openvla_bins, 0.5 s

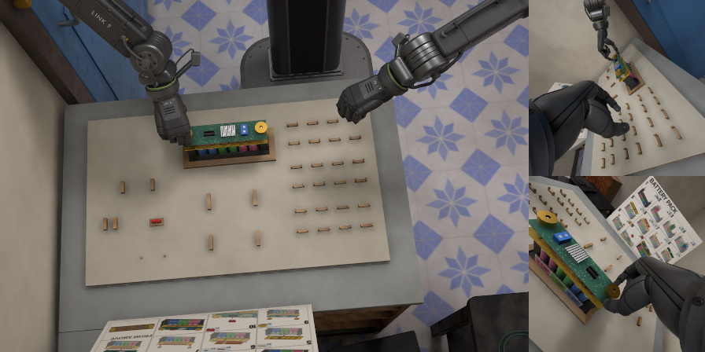R -164 -88 1362, 6 33 94, 26 91 -33, 17, tips 14 19 104, 13 60 106, 5 38 59, -9 35 52, -18 34 48. L 178 -129 1324, -7 44 89, 97 -19 16, 13, tips 12 -21 105, 13 -57 105, 6 -37 62, -8 -34 55, -18 -32 50. Base. Camera 1364, -6 -32 -95

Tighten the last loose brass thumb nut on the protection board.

128 128 128 128 128 128 0 122 140 127 134 117 127 128 128 128 128 128 128 128 128 128 128 128 128 128 128 128 42 128 128 128 128 128 128 128 128 128 128 128 128 128 128 128 128 128 128
